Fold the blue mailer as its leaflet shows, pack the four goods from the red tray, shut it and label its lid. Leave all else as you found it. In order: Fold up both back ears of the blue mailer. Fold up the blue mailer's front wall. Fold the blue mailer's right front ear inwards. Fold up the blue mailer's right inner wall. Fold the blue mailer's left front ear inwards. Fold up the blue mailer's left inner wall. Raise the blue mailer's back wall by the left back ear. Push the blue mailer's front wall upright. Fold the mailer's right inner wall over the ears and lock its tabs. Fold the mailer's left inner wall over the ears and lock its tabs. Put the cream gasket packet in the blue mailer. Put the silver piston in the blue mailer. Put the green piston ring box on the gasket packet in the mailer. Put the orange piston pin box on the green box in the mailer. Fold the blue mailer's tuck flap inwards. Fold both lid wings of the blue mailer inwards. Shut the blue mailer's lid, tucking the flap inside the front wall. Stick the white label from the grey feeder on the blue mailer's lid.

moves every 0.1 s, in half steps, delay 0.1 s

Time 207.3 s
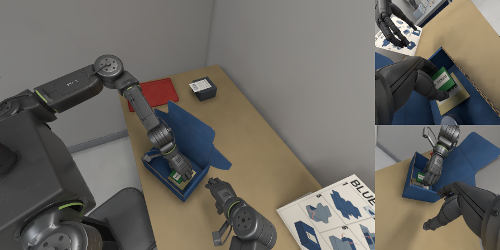C555 R524648283497600506464493593074t513496604i518583606m504583605r489583602l477582589e500603195 L494670310499600500423500564050t513492605i518429605m503429605r489430602l477433591e431599378

L498550501
L496536501
L498528501
L498518501
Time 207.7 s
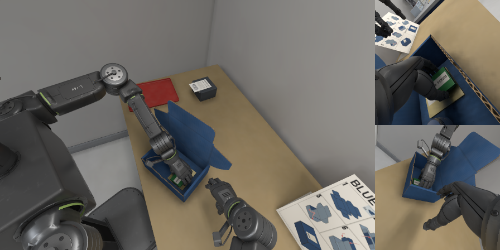C555 R525648282496600506464493593074t513496604i518583606m504583605r489583602l477582589e500603195 L494681310500600500423500564050t513492605i518429605m503429605r489430602l477433591e433606377

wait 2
Lt500488499i499506500m501503500
Lt500496500i500502500m500501500r500501500
Lt500501500i500499500m500499500r500499500l500499500
L496502499t500501500i500499500r500498500l500498500
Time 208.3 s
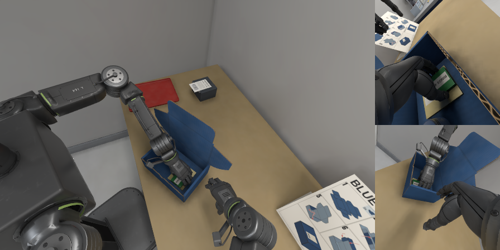C555 R524648282496600506464493593074t513496604i518583606m504583605r489583602l477582589e500603195 L495683310500600500423500564052t513493605i518429605m503429605r489429602l477433591e433607376

Lt500502500i500498500m500498500r500497500l500497500
Lt500502500i500497500m500497500r500497500l500497500
Lt500506500i500493500m500493500r500494500l500494500
Lt500508500i500491500m500491500r500493500l500491499
Lt500509499i500491499m500491500
Li500496500m500492501
